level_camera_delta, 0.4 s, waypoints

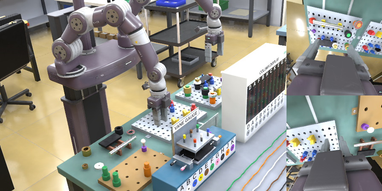R -1 794 1308, 0 100 1, -67 1 -74, 34. L 291 677 1684, 0 100 0, -67 0 -74, 94. Base. Camera 892, -4 46 89, 100 10 0

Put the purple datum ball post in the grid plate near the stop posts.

R422508404499500501500 L500500500500500500500 B500500500
